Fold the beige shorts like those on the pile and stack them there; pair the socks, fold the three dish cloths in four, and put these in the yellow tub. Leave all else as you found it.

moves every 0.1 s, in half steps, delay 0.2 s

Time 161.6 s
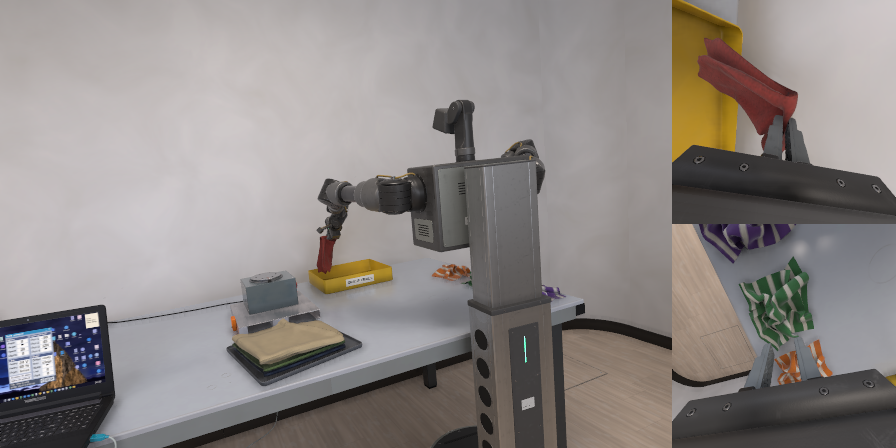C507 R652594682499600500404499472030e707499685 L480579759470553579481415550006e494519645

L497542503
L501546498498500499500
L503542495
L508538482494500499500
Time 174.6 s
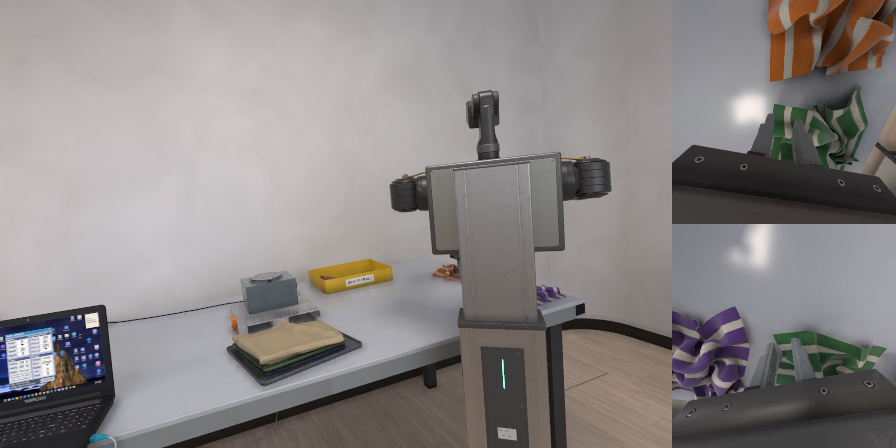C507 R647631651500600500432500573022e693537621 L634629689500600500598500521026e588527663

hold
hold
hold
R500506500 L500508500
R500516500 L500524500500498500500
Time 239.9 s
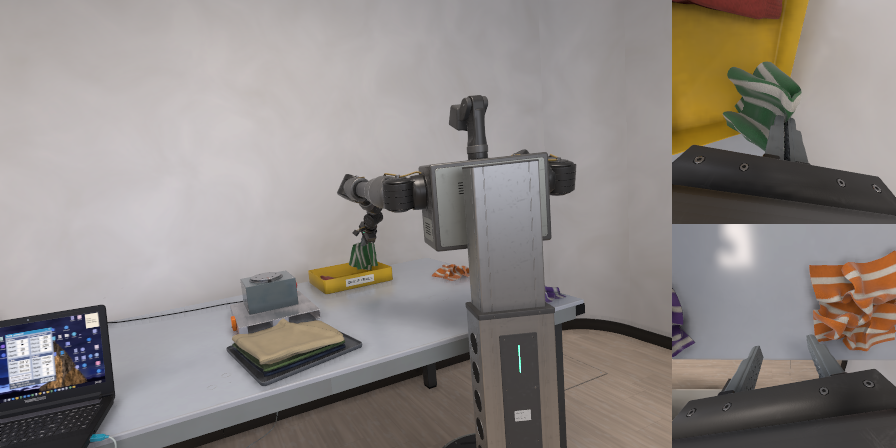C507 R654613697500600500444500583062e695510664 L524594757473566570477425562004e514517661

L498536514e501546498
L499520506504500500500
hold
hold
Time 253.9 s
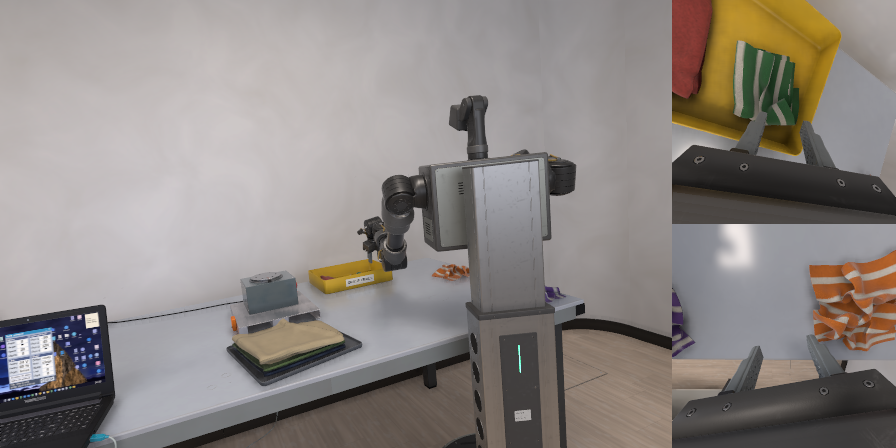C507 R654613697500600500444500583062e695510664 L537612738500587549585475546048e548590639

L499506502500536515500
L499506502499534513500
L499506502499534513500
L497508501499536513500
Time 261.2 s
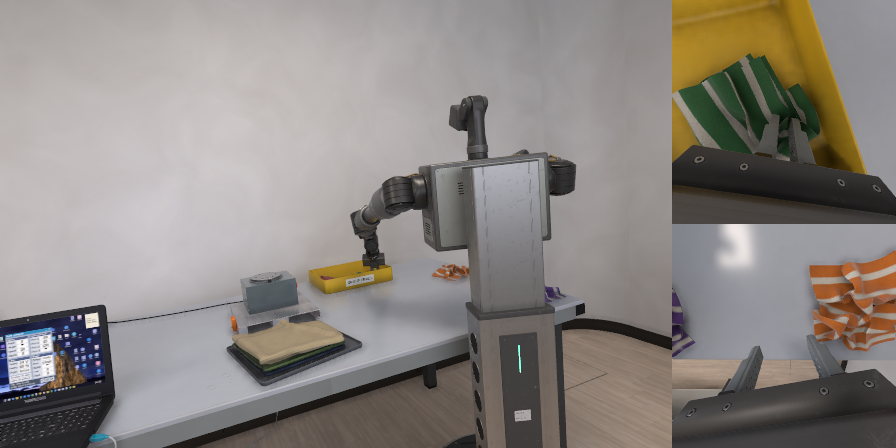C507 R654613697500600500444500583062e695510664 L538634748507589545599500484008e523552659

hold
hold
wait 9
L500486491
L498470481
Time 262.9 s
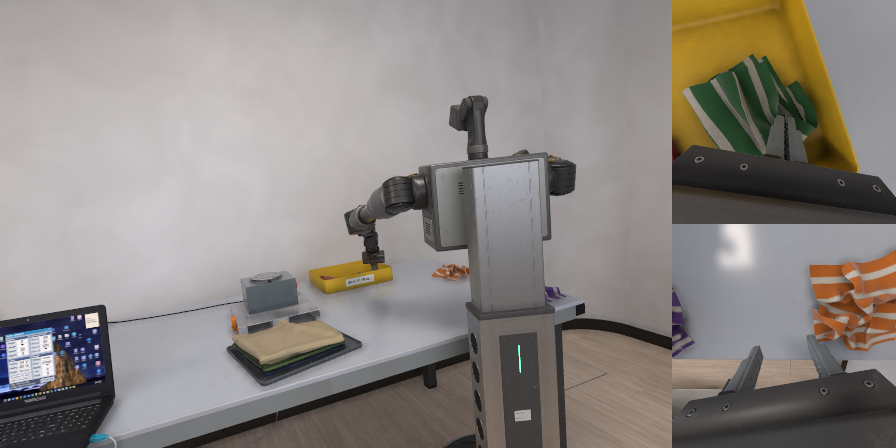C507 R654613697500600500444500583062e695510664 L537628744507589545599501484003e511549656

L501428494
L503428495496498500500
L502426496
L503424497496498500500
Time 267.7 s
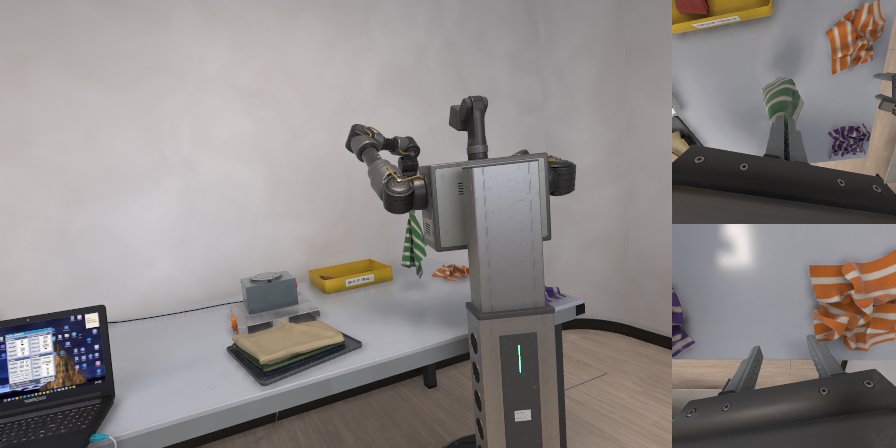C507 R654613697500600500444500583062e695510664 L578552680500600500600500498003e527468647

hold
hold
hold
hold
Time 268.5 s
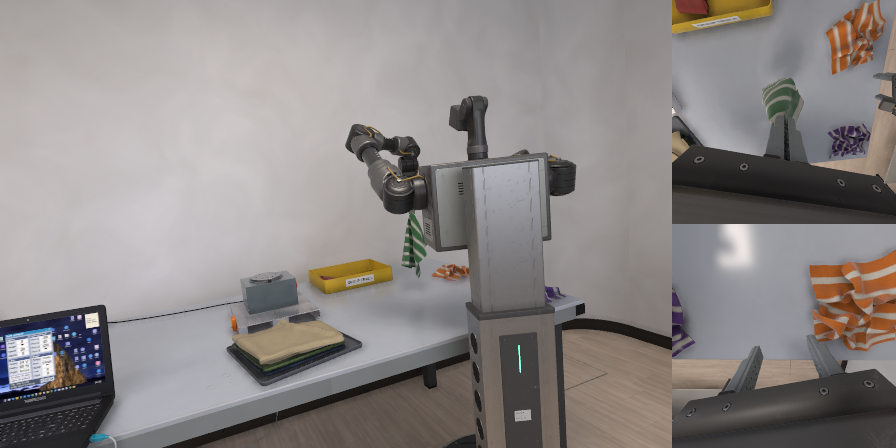C507 R654613697500600500444500583062e695510664 L578552680500600500600500498003e527468647

hold
hold
hold
hold
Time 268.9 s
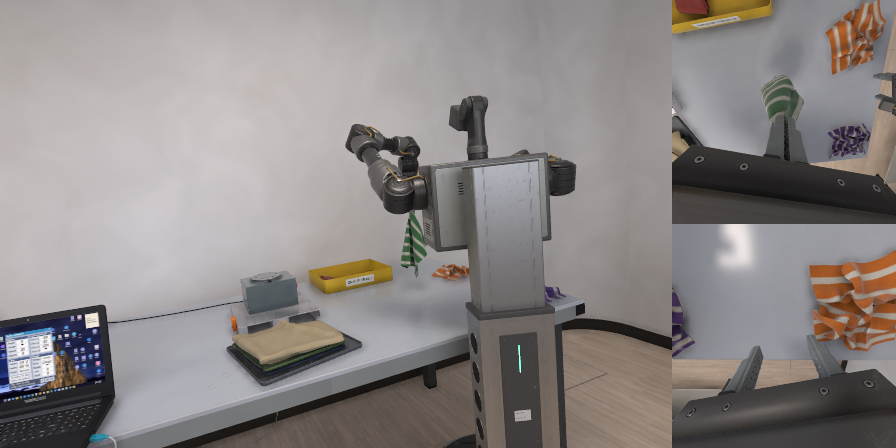C507 R654613697500600500444500583062e695510664 L578552680500600500600500498003e527468647

hold
hold
hold
hold
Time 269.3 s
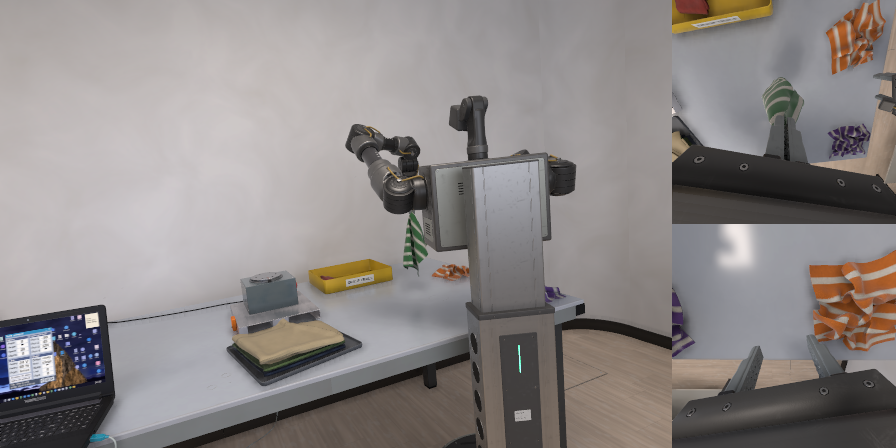C507 R654613697500600500444500583062e695510664 L578552680500600500600500498003e527468647

hold
hold
hold
hold
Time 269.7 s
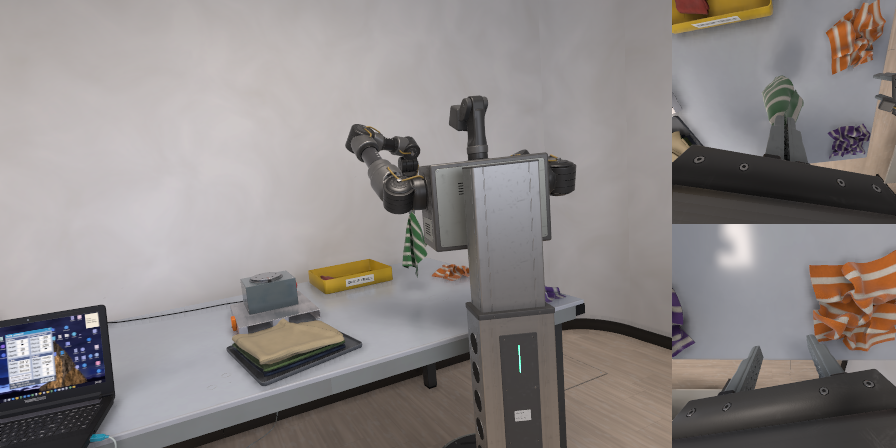C507 R654613697500600500444500583062e695510664 L578552680500600500600500498003e527468647

hold
hold
hold
hold
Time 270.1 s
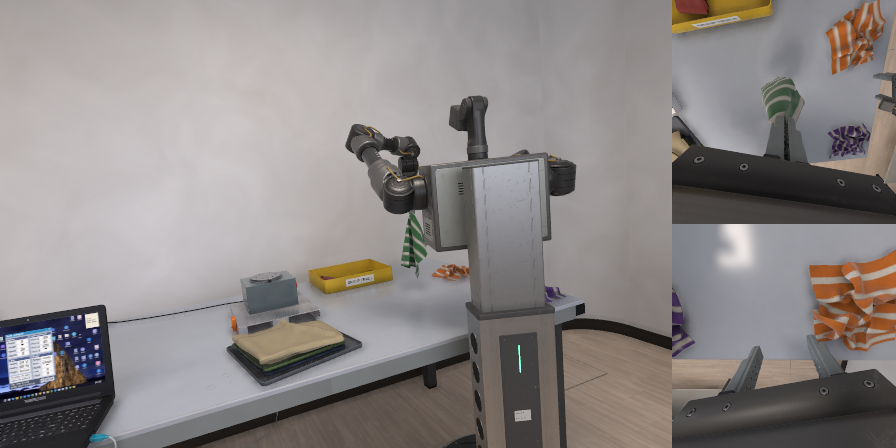C507 R654613697500600500444500583062e695510664 L578552680500600500600500498003e527468647

L508500488500498500500
L516500474500496500500
L526502457500496500500
L533502449500494500500
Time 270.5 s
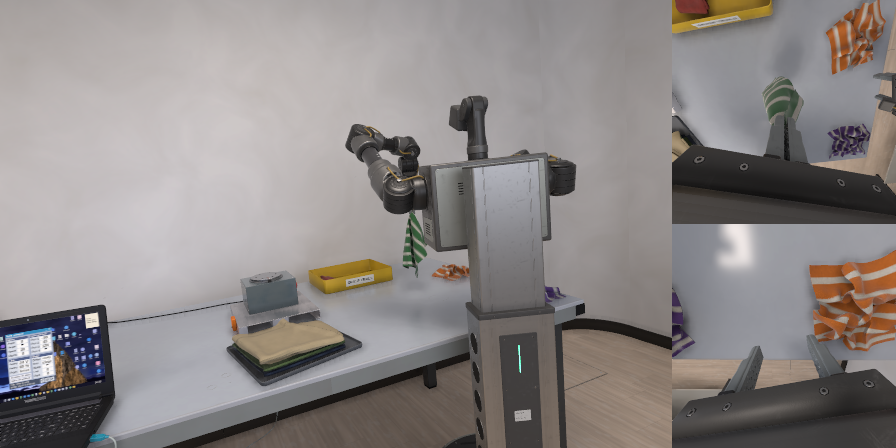C507 R654613697500600500444500583062e695510664 L579552679500600500600500499003e527468647

L534504445500494500500
L534506445498494499500
L532508446498494499500
L529510447500494500500e517494501
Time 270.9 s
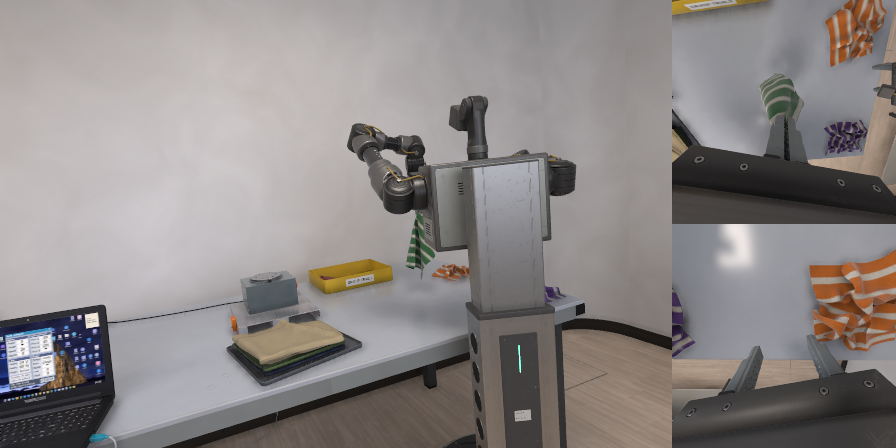C507 R654613697500600500444500583062e695510664 L585552670500600501600500503003e529467647

L529512447500494500500e520494500
L529512447500494500500
L531518444498490499500
L529524443498488499500
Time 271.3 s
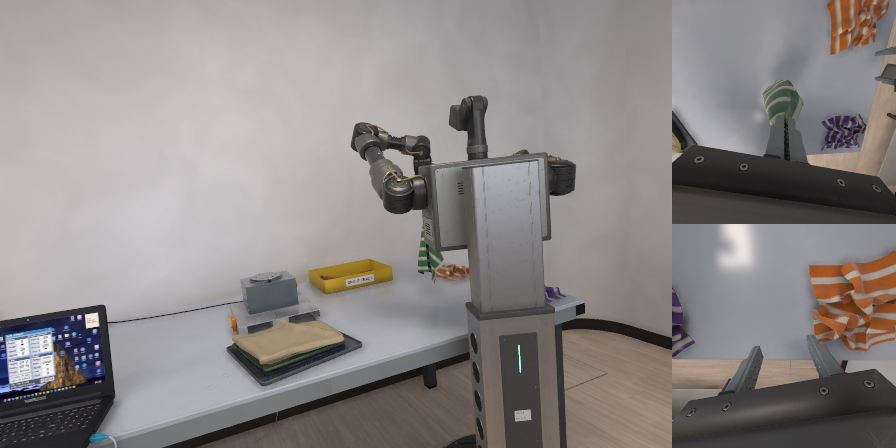C507 R654613697500600500444500583062e695510664 L591554659500600501600500507003e532466648

L524530454498488499500
L515536472500490500500
L504542502
L493544530
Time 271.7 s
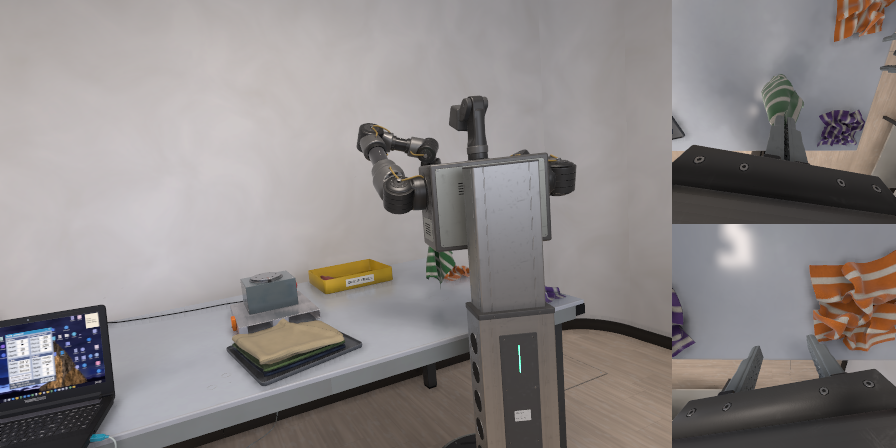C507 R654613697500600500444500583062e695510664 L597559649500600500599500514003e538468650

L488544545
L486546549
L487544547e494532517
L490542546e495530515
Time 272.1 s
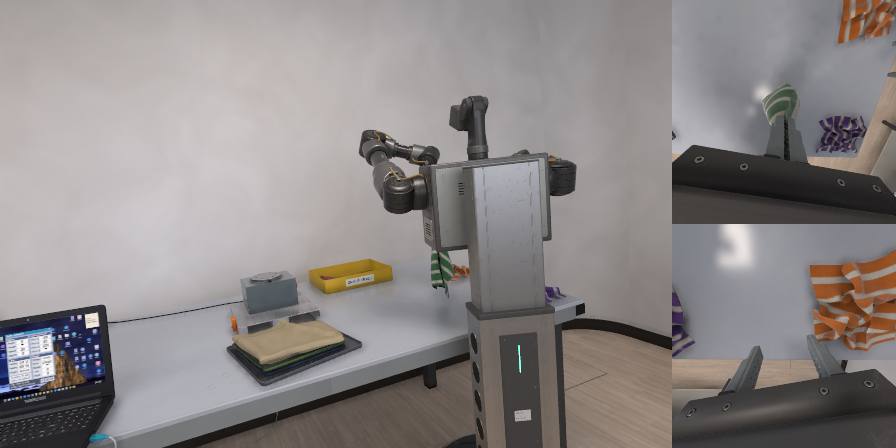C507 R654613697500600500444500583062e695510664 L597567652500600500599500516003e539475654

L490540546e495530515
L490542546e495532515
L488542545
L488542545
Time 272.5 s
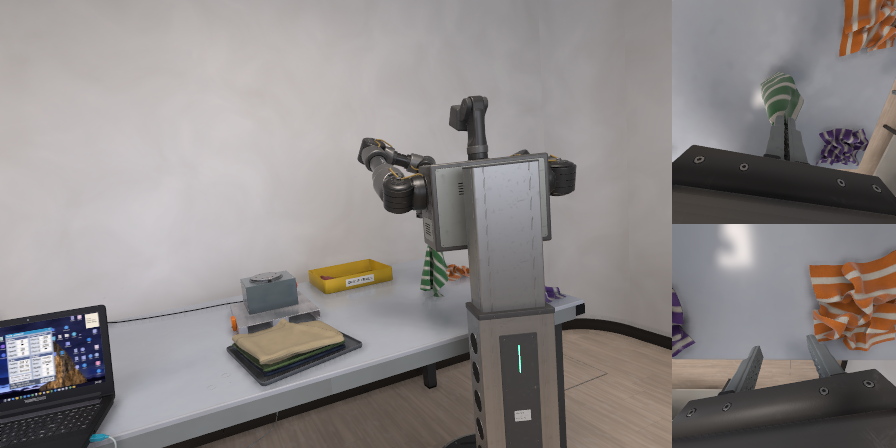C507 R654613697500600500444500583062e695510664 L594576662500600500599500516003e538481658

L491542544
L491542544
L491544542
L491544544
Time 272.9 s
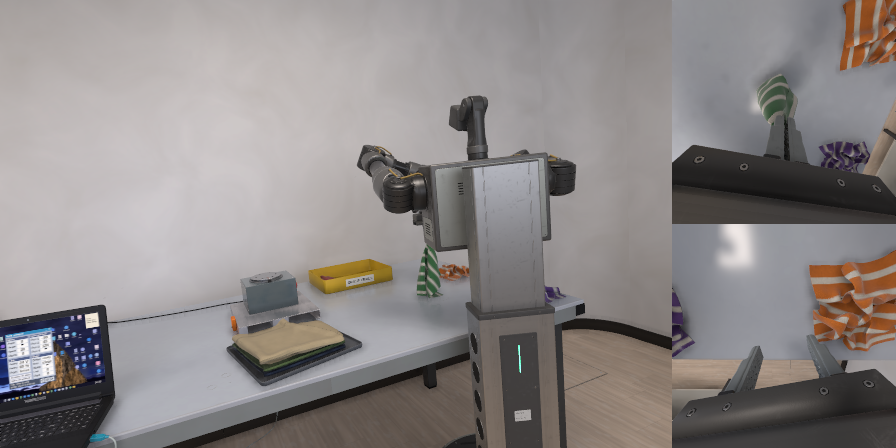C507 R654613697500600500444500583062e695510664 L592585671500600500599500516003e538488661

L491544544
L491544544
L491544542
L491546542
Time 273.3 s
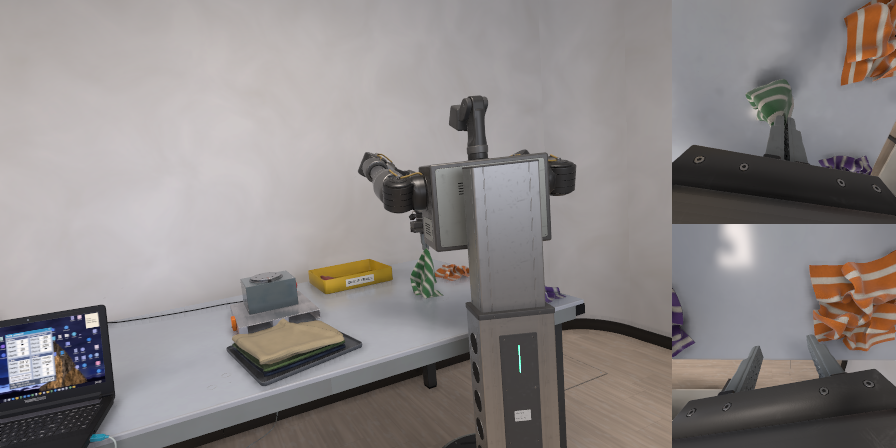C507 R654613697500600500444500583062e695510664 L590594680500600500599500516003e538496663

L490546540
L490546540
L490546540
L492546540e515534507
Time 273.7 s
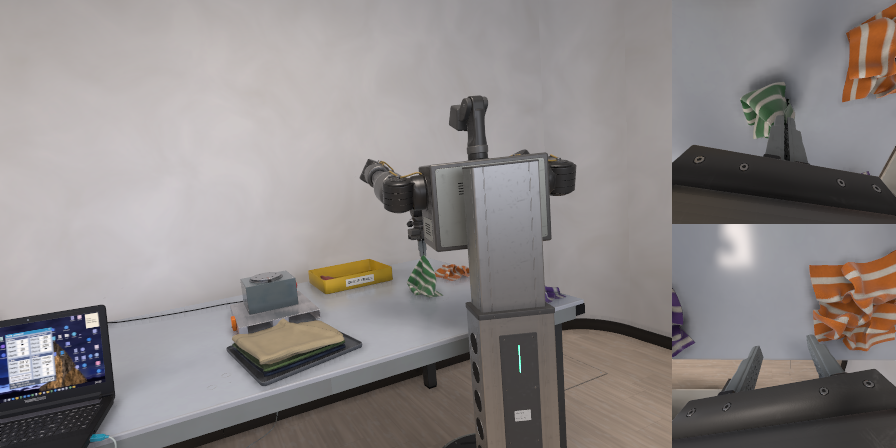C507 R654613697500600500444500583062e695510664 L588603689500600500599500516003e540503665

L492546540e517532506
L493548539e522538506
L490548540e520540505
L493550539e517548506
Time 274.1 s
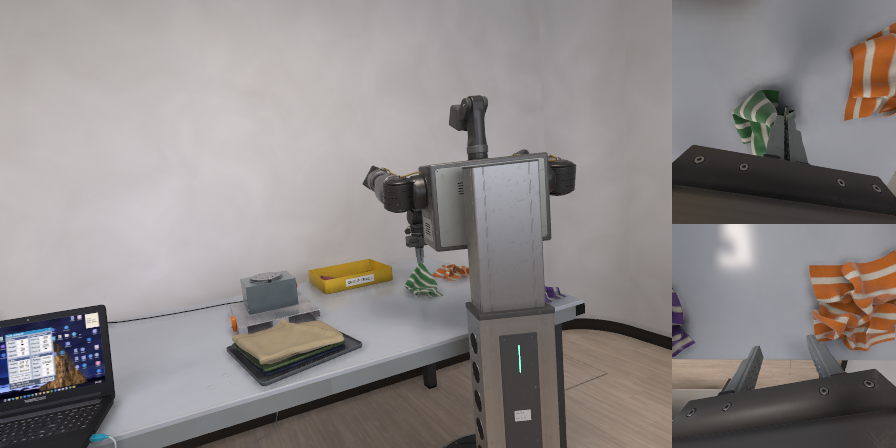C507 R654612697500600500444500583062e695510664 L586613697500600500599500516003e543511667

L493550539e515556505
L494550537e521558499
L492550536
L493546534e527552495
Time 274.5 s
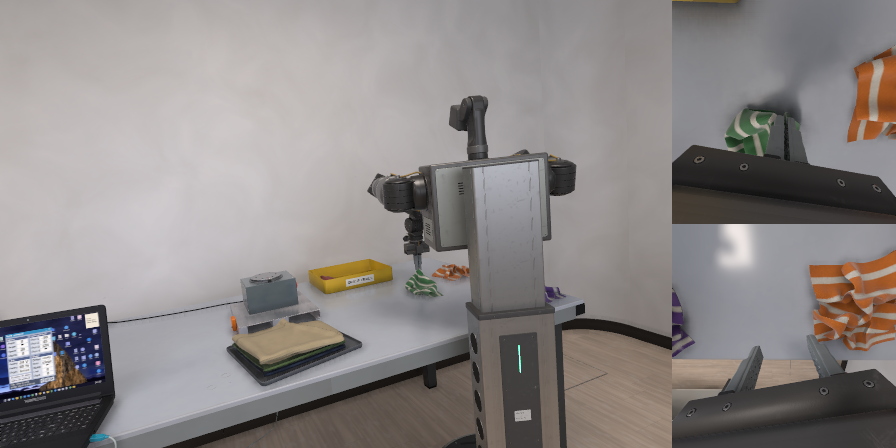C507 R654613697500600500444500583062e695511664 L585623705500600500599500516003e547520668

L493544525e522550495
L495530520e518534495
hold
hold
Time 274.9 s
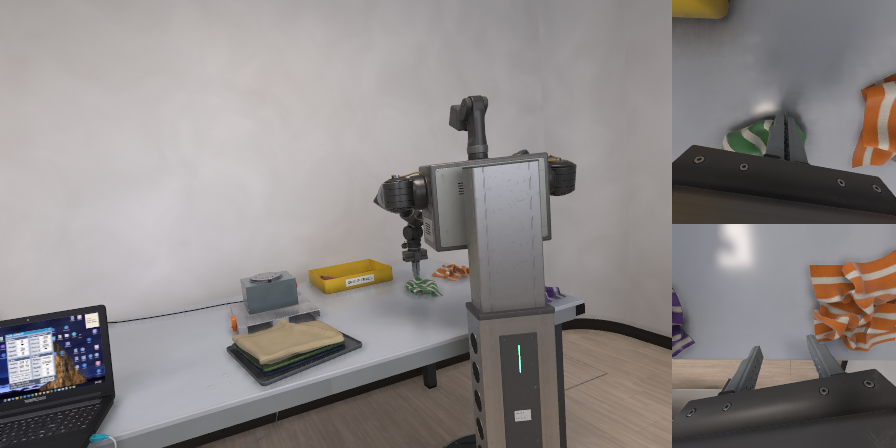C507 R654613697500600500444500583062e695511664 L583633712500600500599500516003e553533667

hold
L500500500
hold
hold
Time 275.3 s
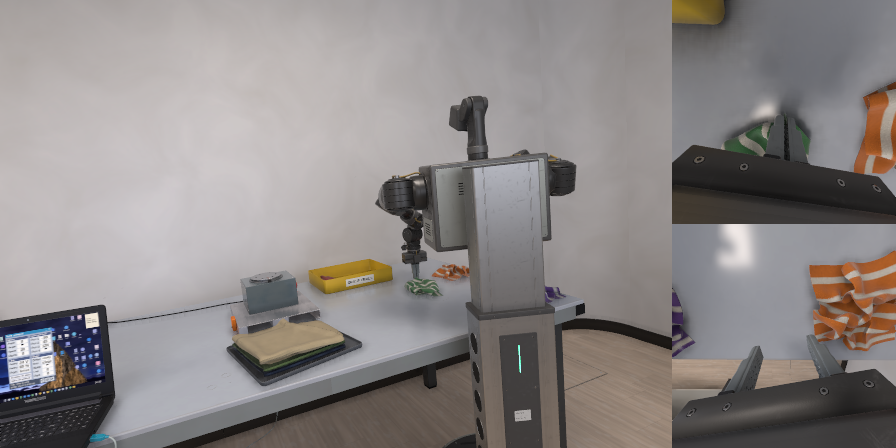C507 R654612697500600500444500583062e695510664 L583634713500600500599500516003e554533667

hold
L499500497500498500540
L497498497500498500540
L497490497500498500540
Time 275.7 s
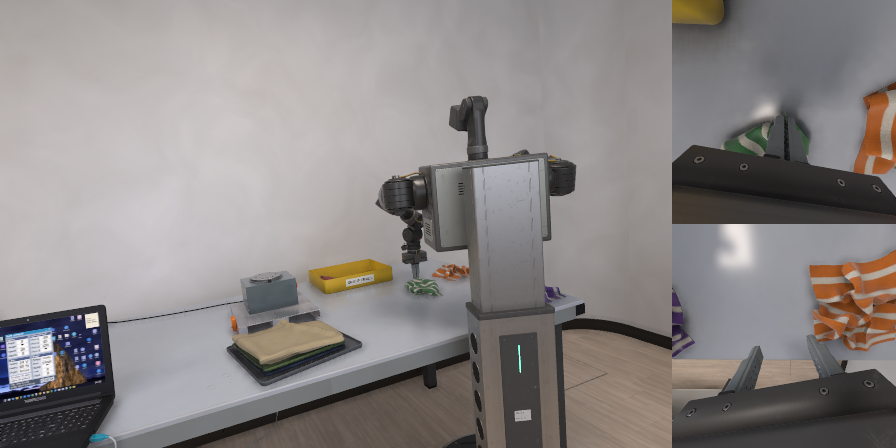C507 R654613697500600500444500583062e695510664 L583634713500600500599500516003e554533667

L499480497500498500536
L502464496500496500500
L503454495500492500500
L503448493500486500500
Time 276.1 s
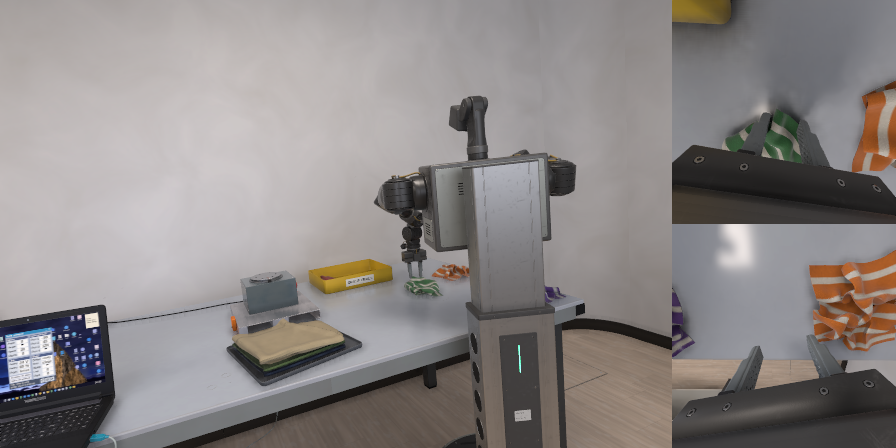C507 R654613697500600500444500583062e695510664 L583632712500600500598500518043e552532667

L509452486500482500500
L516454479500478500500
L524458472500478500500
L529462465498476499500
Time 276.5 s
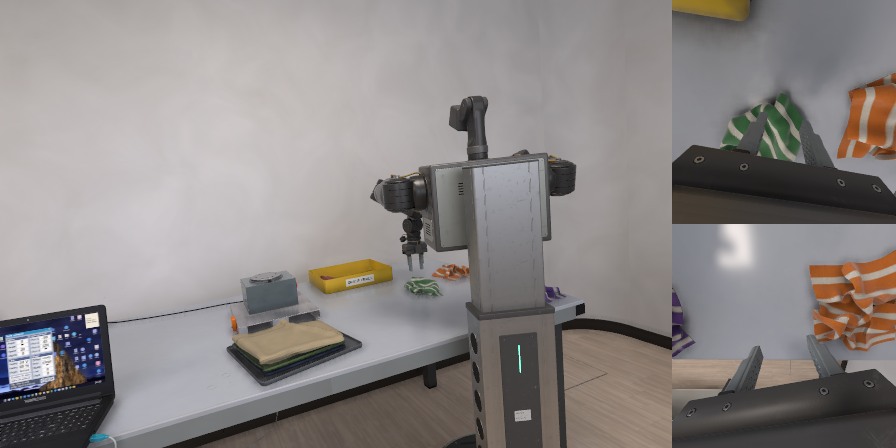C507 R654613697500600500444500583062e695510664 L584622710500600501596500528046e549525668

L531470462498476499500
L530478463500476500500
L528486464500478500500
L528492462498476499500
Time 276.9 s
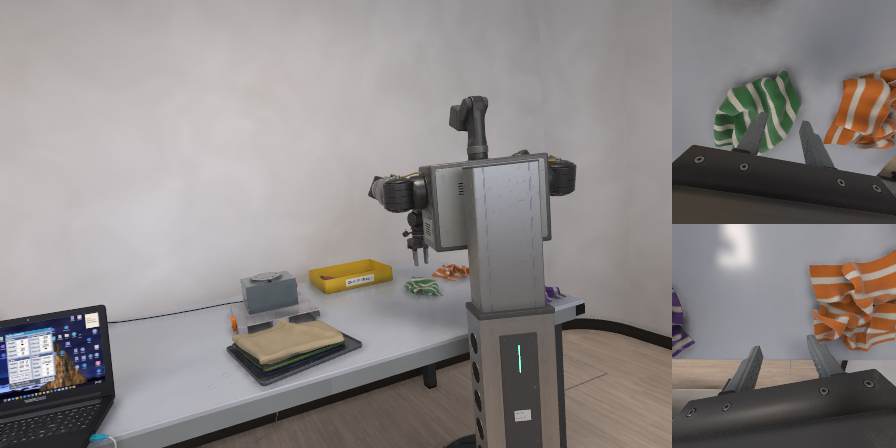C507 R654613697500600500444500583062e695510664 L590615703500600500590500544046e547520668

L530494459498476499500
L531494457500476500500
L531496457500476500500e508494502
L527498466500480500500e513488501
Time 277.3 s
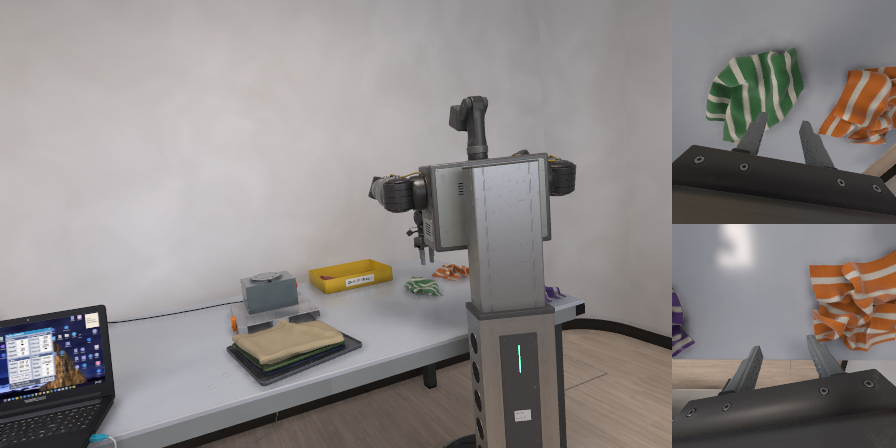C507 R654613697500600500444500583062e695510664 L596613695500600500581500558046e547520668

L518500475500486500500e511488501
L510500487e506492501
hold
hold
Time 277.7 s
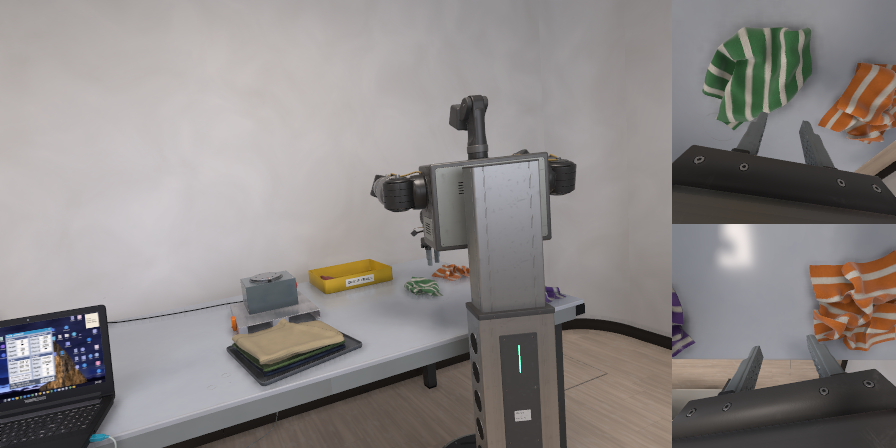C507 R654613697500600500444500583062e695510664 L600613689500600501574499568046e549519668

hold
hold
L495500487498504499483
L490500473498508499500
L484500459499512502500
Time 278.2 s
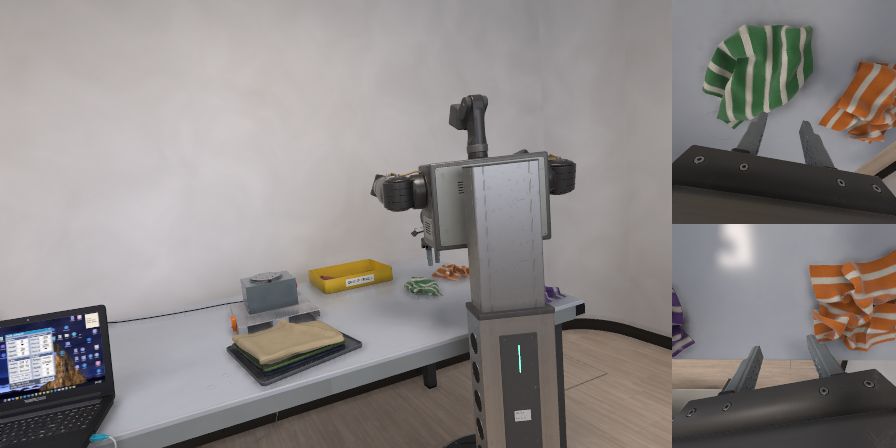C507 R654613697500600500444500583062e695510664 L601613689500600501574499568046e549518668

L482502454499514502500
L479504451500516500500
L481506451500518500500
L480508453500518500500
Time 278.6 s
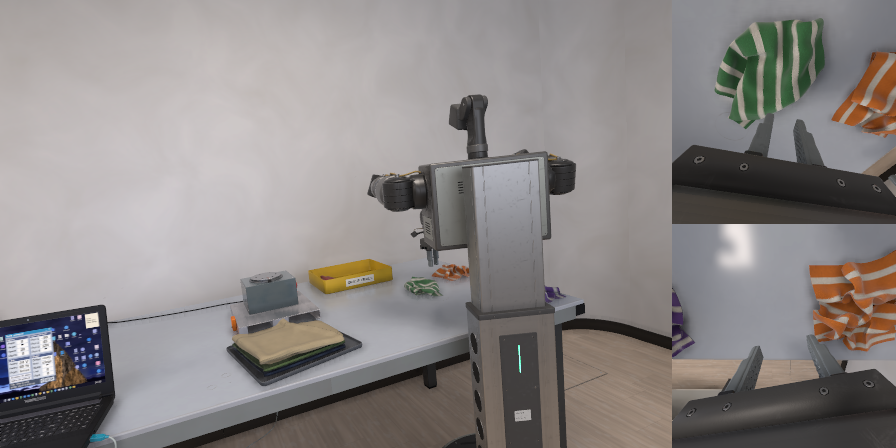C507 R654613697500600500444500583062e695510664 L598613682500600500578500562029e545518668

L481508456497518501500
L482510458497518501500
L484510459500518500500
L484512459500518500500
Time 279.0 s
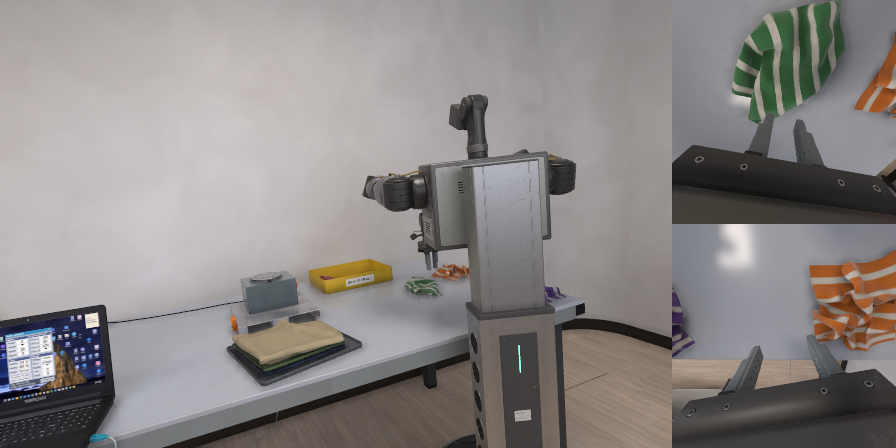C507 R654613697500600500444500583062e695510664 L594615673500600500585500552029e540519667

L483514461500516500500
L483522461498516499500e490508498
L485530462500518500500e496518500
L486536465499518502500e498528499
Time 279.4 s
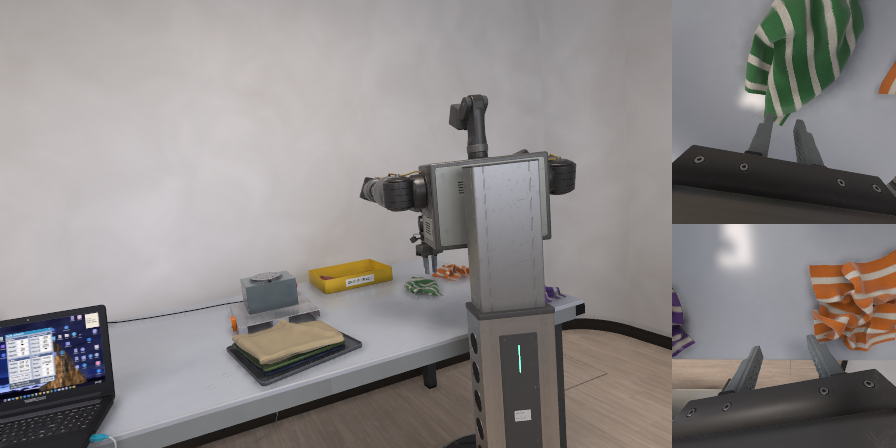C507 R654613697500600500444500583062e695510664 L591617665500600500591500541029e537520667

L487540470500516500500e496534498
L490546478500514500500e498532499
L493546486500510500500e501536498
L498544495e505534498
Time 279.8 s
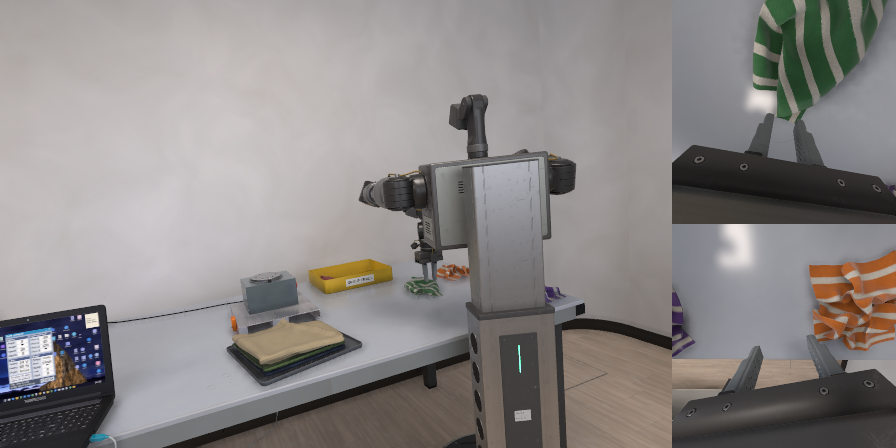C507 R654612697500600500444500583062e695510664 L588624658500600500595500530029e536525667

L500546496
L501538498
L499528497
L500516500
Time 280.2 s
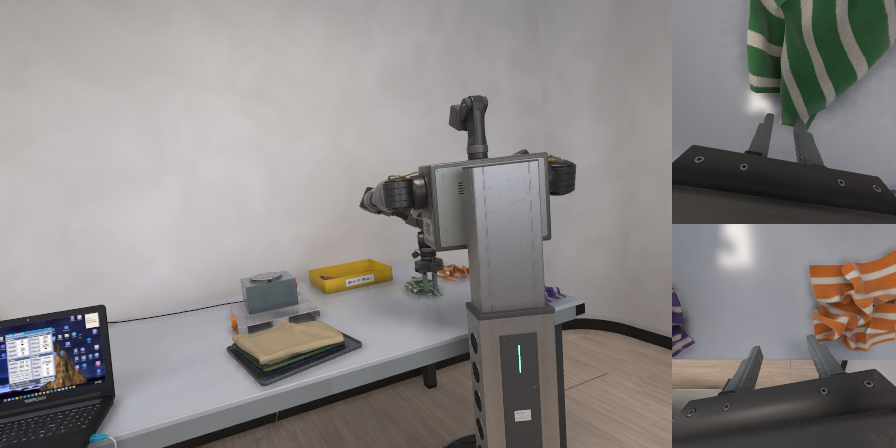C507 R654613697500600500444500583062e695510664 L587633656500600499597501526029e536532666

L500506500
hold
hold
hold
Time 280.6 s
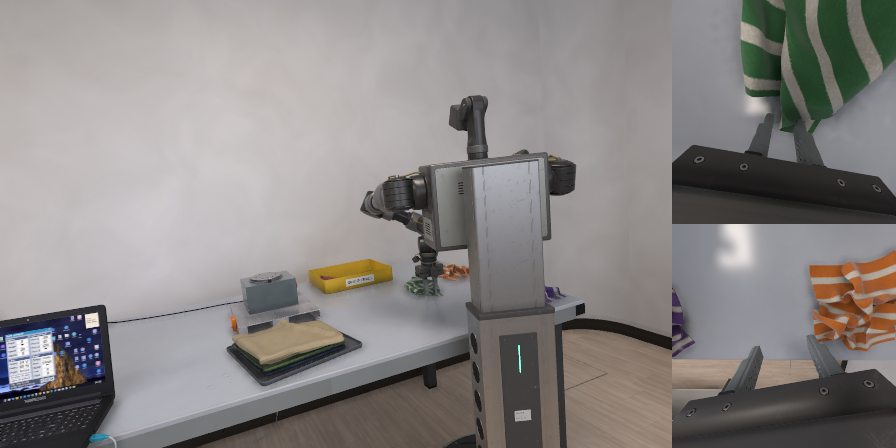C507 R654613697500600500444500583062e695510664 L587637655500600499597501526029e537536666

hold
L500498500
hold
hold
hold
L500500500500500500471
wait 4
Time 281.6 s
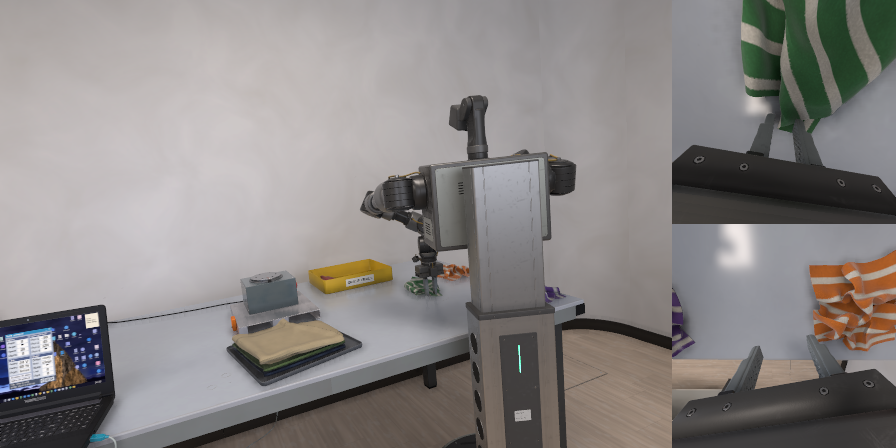C507 R654613697500600500444500583062e695510664 L587637656500600500597500526019e537535666

hold
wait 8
L499482502500502500500
L498462504500504500500
L499440506501506498500
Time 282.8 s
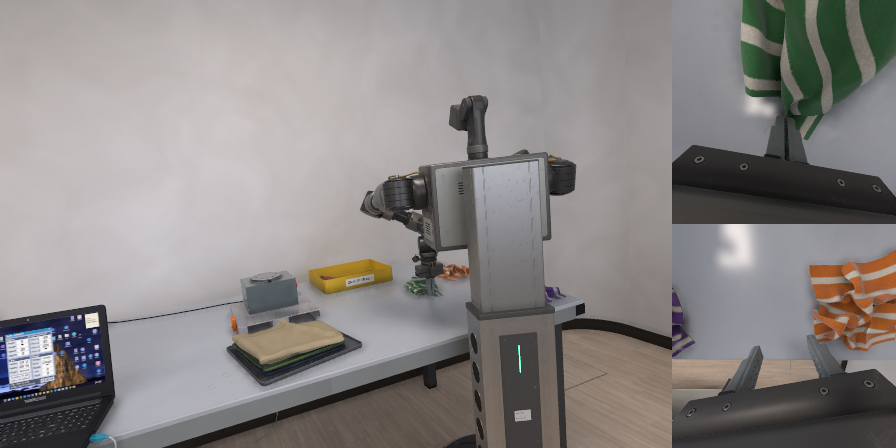C507 R654613697500600500444500583062e695510664 L587637655500600499597501526002e537535666

L497430505500508500500
L498424510500510500500
L497424512500514500500
L497426512500522500500
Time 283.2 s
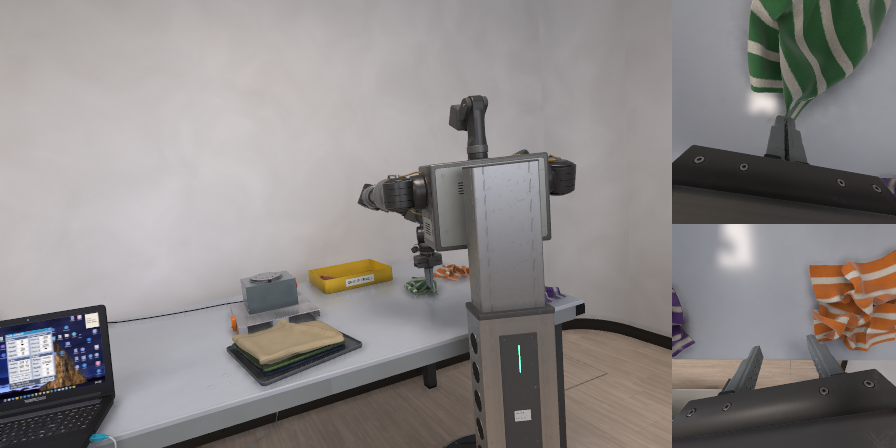C507 R654613697500600500444500583062e695510664 L587625657500600500598500521002e535527666

L494430513500532500500e492434494
L493432515500536500500
L492430516498538499500
L492432518497536501500
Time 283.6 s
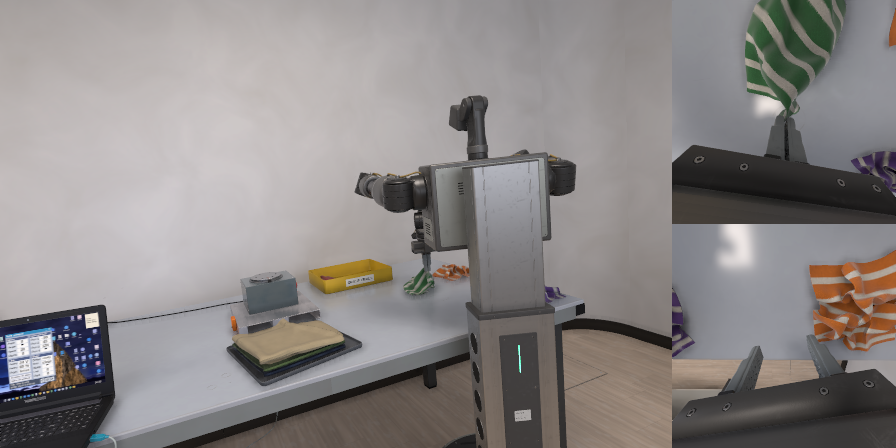C507 R654613697500600500444500583062e695510664 L586610659500600501600500504002e532515666

L492434518499536502500
L492436518500536500500
L490434517500538500500
L490436517500538500500
